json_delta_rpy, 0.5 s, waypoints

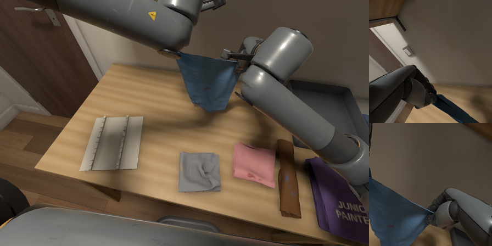R 571 -91 259, 32 14 -94, 94 -14 30, 0, tips 15 41 124, 24 54 125, 6 52 126, -13 48 121. L 592 121 308, 25 5 -97, -76 -61 -23, 0, tips 17 -38 124, 24 -50 125, 6 -48 125, -13 -48 121. Base. Head 8 55. Camera 122 10 580, 57 8 -82, 14 -99 0

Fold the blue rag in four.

{"right": {"position": {"x": -1.8, "y": 3.3, "z": 24.3}, "rotation": {"roll": -10.4, "pitch": 5.9, "yaw": 6.8}, "thumb": {"thumb_x": 2.9, "thumb_y": 18.1, "thumb_z": -6.4}, "index": {"index_x": -1.1, "index_y": -9.9, "index_z": -3.8}, "middle": {"middle_x": 0.0, "middle_y": -8.5, "middle_z": -4.2}, "ring": {"ring_x": 0.5, "ring_y": 0.0, "ring_z": 0.0}}, "left": {"position": {"x": -5.6, "y": 7.8, "z": -19.1}, "rotation": {"roll": -3.0, "pitch": 1.9, "yaw": -1.8}, "thumb": {"thumb_x": 1.8, "thumb_y": -17.8, "thumb_z": -6.6}, "index": {"index_x": -1.0, "index_y": 9.9, "index_z": -3.6}, "middle": {"middle_x": 0.0, "middle_y": 4.8, "middle_z": -2.4}, "ring": {"ring_x": 0.5, "ring_y": 0.0, "ring_z": 0.0}}}
